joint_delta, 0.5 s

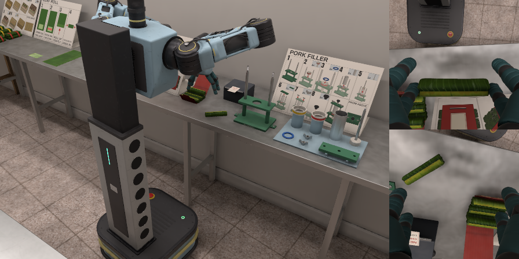R joints 107 35 -115 130 87 -69 -15, 342 -81 910, 8 2 -100, -31 95 0, 112, tips 19 -66 131, 19 66 131, -19 66 132, -19 -66 131. L joints 102 54 -113 133 102 -78 -13, 282 160 910, -27 -2 -96, -5 100 0, 93, tips 19 54 131, 19 -55 131, -19 -55 131, -19 54 131. Torso joints 686. Base. Camera -799 -990 1639, 64 54 -55, 64 -76 0

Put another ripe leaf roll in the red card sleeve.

R500501500500500500500500t500500500i500501500m500499500r500499500 L500499500500500500501501t500500500i500500499m500503501r500496501 B498507483
